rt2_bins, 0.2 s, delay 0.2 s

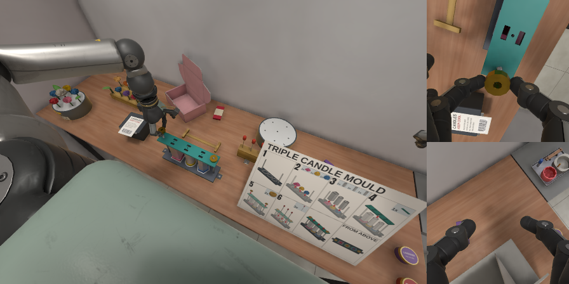R 602 -377 1133, 48 -33 -81, -49 -87 6, 52, tips 0 -36 145, 23 103 129, 0 34 146, -23 103 129. L 397 430 971, 2 -1 -100, -96 -28 -1, 25, tips 0 22 144, 23 -78 144, 0 -21 146, -23 -82 144. Base. Head 29 56. Camera 117 35 1531, 49 27 -83, 48 -88 0

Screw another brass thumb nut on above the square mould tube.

0 128 128 128 128 128 128 148 128 128 128 128 128 128 128 128 128 128 128 128 128 128 128 128 128 178 234 128 128 128 128 128 128 128 128 128 128 128 128 128 128 128 128 128
